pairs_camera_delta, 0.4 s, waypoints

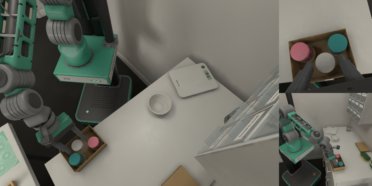R -256 205 608, 27 66 70, -70 63 -32, 60. Camera 704, 0 -45 -89

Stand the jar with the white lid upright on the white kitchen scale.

position x=+3 y=+6 z=+8 rotation rx=+0.0 ry=+0.4 rz=+0.6
